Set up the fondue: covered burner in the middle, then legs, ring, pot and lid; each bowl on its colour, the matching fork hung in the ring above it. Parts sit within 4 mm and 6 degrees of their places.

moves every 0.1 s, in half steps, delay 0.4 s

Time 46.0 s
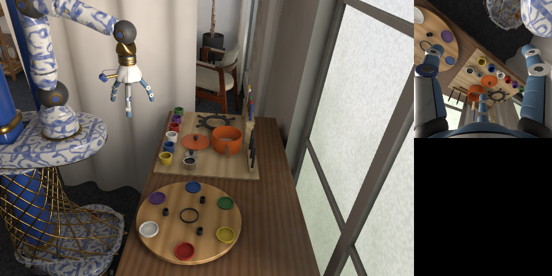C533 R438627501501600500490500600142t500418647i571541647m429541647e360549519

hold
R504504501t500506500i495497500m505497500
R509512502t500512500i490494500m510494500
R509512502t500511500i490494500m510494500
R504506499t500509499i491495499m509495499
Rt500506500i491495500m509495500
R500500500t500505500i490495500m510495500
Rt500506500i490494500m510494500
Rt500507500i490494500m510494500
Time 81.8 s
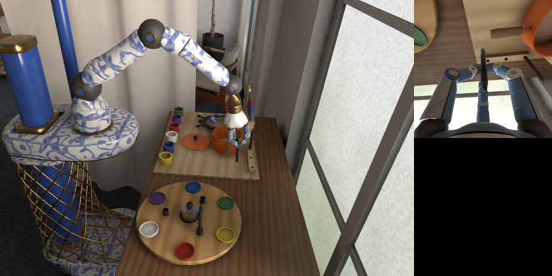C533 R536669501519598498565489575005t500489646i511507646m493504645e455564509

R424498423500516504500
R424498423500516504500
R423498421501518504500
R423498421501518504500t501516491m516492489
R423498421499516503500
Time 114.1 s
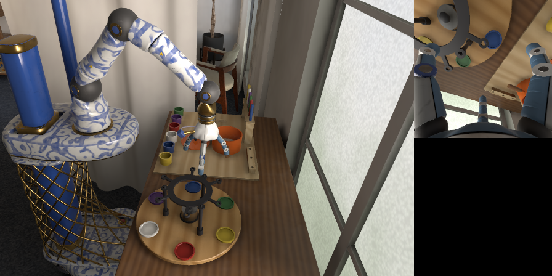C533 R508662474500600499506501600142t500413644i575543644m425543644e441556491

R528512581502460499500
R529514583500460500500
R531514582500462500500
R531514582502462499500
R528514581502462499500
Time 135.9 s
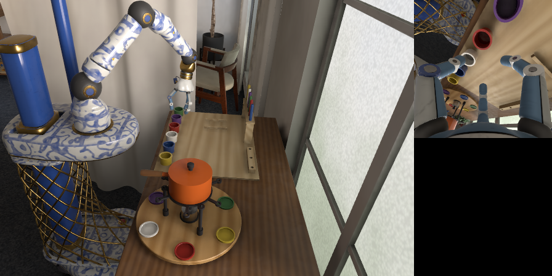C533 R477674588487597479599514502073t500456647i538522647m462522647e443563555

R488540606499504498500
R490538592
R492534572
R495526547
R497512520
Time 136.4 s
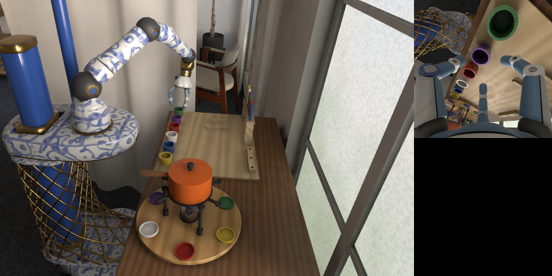C533 R474683617485596476599514493073t500455647i538522647m462522647e444583574

R500502504
hold
hold
hold
hold
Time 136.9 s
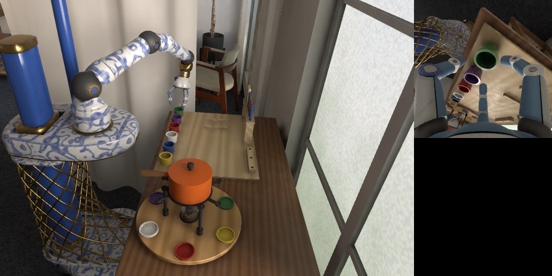C533 R472688628485596476599514493073t500455647i538522647m462522647e443594580

R502498499
hold
R502500499
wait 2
R496518501
R495536504t500503500i498498500m502498500
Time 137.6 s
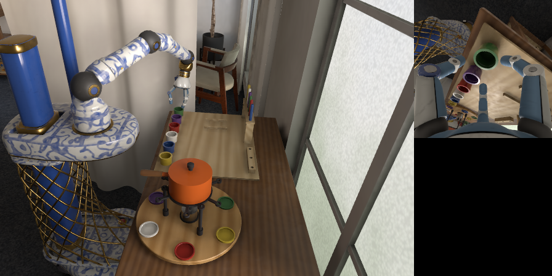C533 R473688628485596477599514493073t500455647i538522647m462522647e443594580

R495542504t500508500i493495500m507496500
R499536503t500512500i490494500m510494500
R500522500t500512500i489494500m511494500
Rt500512500i489494500m511494500
Rt500502499i497499499m503498499
Rt500507497i492495496m509494496
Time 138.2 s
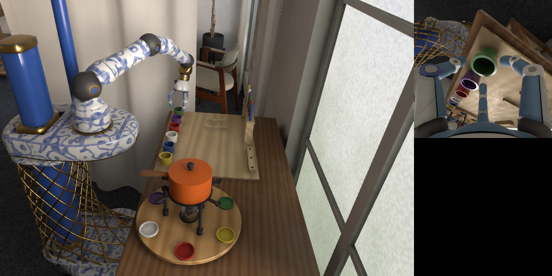C533 R472695629485596476599514493064t500460647i535520647m465520647e443599582

Rt500512495i486491493m516490493
Rt500514495i484491493m517490493
R500496500
R500482500i485492495
R500462500
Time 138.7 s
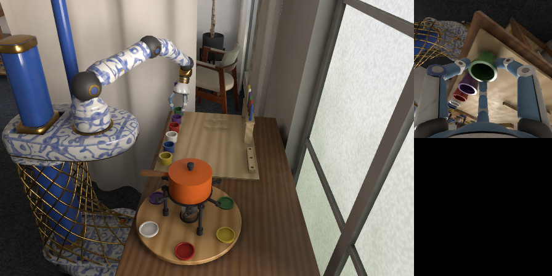C533 R472697629485596477599513493051t500466647i529516646m470517647e443600582

R500444500m515489494
R500436500
R499442498
R499456498
R500476500
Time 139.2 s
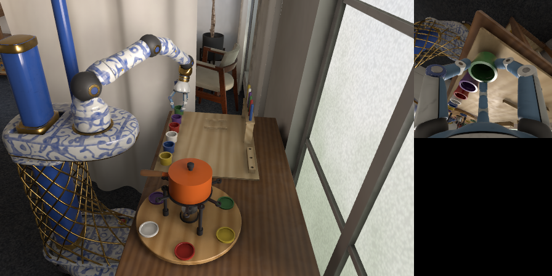C533 R472692629485596477599513493050t500467646i528516646m471518646e443595581

hold
R498498501
hold
hold
B500493500
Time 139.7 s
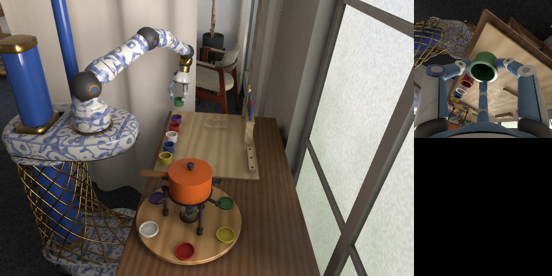C533 R472681629485596477599513493050t500467646i528516646m471517646e441590580

B500482500
R500498496 B501469500
B501458500
B501448500
B501442500
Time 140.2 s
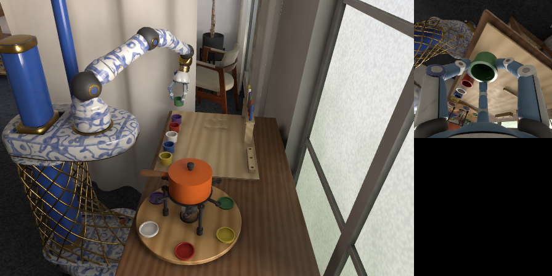C533 R472682627485596476599514493050t500467646i528516646m471517646e441590576

Rt500512496m515488493 B502438500
B502438500
B502441500
B501446500
B501454500
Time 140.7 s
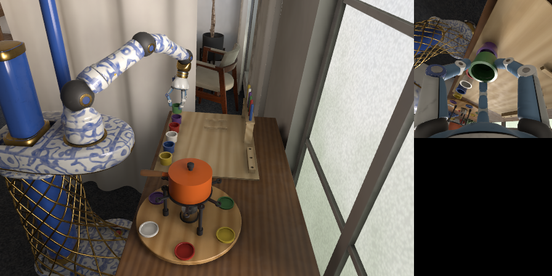C533 R471681602485596477599513493050t500467646i528516646m471517646e440590549

B501464500
B501477500
B500489500
hold
hold
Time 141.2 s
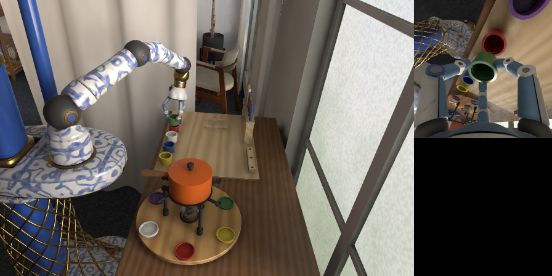C533 R470681573485596477599513493050t500466646i528516646m471516646e439590523

hold
hold
R513500478
R528502452
R544502426500502500500
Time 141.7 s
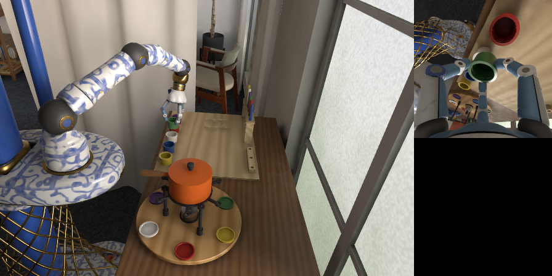C533 R470681569485596477599514493050t500466646i528516646m471516646e439590520

R553502412500506500500t500513496i486491495m515489495
R556502404500510500500
R558502402502514499500
R558502403501516497500
R558502403501516497500
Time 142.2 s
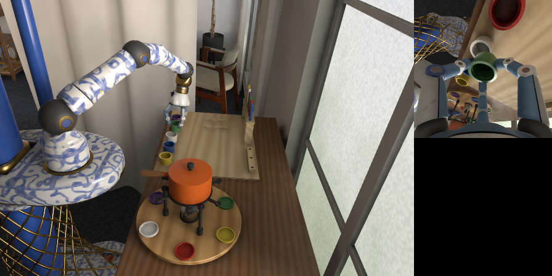C533 R477682558485596477599513492050t500466646i528516646m471516646e444584513

R558502403500516500500
R558504402500518500500
R556504404499518498500
R556504404499518498500
R558502403500516500500
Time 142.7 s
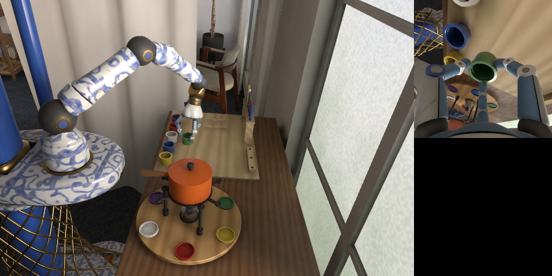C533 R492683533484597480597512480050t500466646i528516646m470516646e451579499

R558504403502516499500
R556504404501518497500
R556504404499518498500
R556504404500516500500
R556504402500516500500
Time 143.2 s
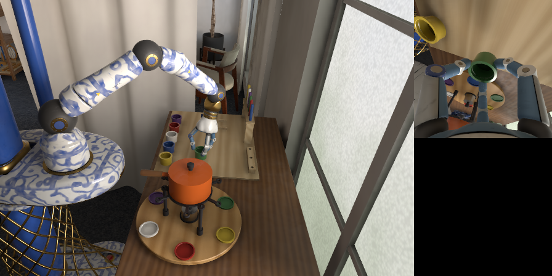C533 R507684508481597484593512465050t500466646i528516646m470516646e459580486

R551506400499516498500
R543510399499514498500
R535516398500510500500
R523520402500508500500
R512520418
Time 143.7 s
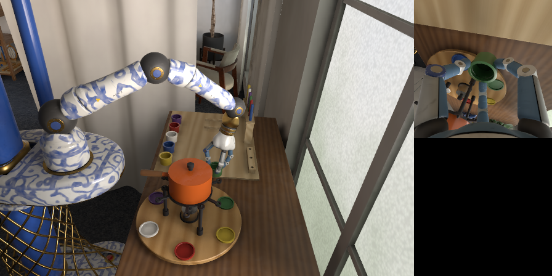C533 R522685482479597487586512450050t500466646i528516646m470516646e466587474

R504518440
R502510467i487491495m516489494
R500502489
hold
hold
